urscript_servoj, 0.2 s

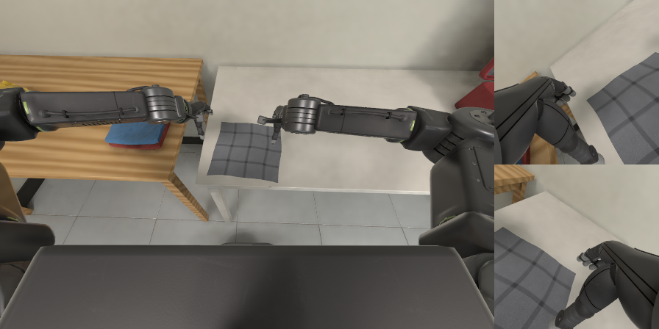R joints 77 43 -91 122 36 -79 96, 505 -89 893, 9 16 -98, 99 -14 7, 81, tips 13 -12 102, 18 89 104, 3 91 105, -10 91 102, -24 89 85. L joints 96 52 -111 119 45 -50 81, 521 136 894, 4 -17 -98, -99 14 -7, 81, tips 13 12 102, 18 -90 103, 3 -91 104, -10 -91 101, -24 -88 85. Torso joints 673. Base. Head 0 60. Camera 120 0 1326, 50 0 -87, 0 -100 0
servoj([1.3503, 0.7452, -1.5810, 2.1325, 0.6207, -1.3728, 1.6818]) # right
rq_move(0) # right
set_thumb([0.013, -0.012, 0.102]) # right
set_index([0.018, 0.089, 0.104]) # right
set_middle([0.003, 0.091, 0.105]) # right
set_ring([-0.010, 0.091, 0.102]) # right
set_little([-0.024, 0.089, 0.085]) # right
servoj([1.6744, 0.9143, -1.9423, 2.0721, 0.7920, -0.8650, 1.4129]) # left
rq_move(0) # left
set_thumb([0.013, 0.012, 0.102]) # left
set_index([0.018, -0.090, 0.103]) # left
set_middle([0.003, -0.091, 0.104]) # left
set_ring([-0.010, -0.091, 0.101]) # left
set_little([-0.024, -0.088, 0.085]) # left
set_torso([0.673])
set_base([0.000, 0.000, 0.0000])
set_head([0.0016, 1.0484])

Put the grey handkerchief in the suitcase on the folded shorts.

servoj([1.3630, 0.7462, -1.5729, 2.1386, 0.6386, -1.3825, 1.6775]) # right
set_index([0.018, 0.091, 0.104]) # right
servoj([1.6889, 0.9155, -1.9368, 2.0779, 0.8130, -0.8743, 1.4040]) # left
set_ring([-0.011, -0.091, 0.101]) # left
set_little([-0.023, -0.089, 0.085]) # left
set_torso([0.651])
set_head([0.0004, 1.0479])
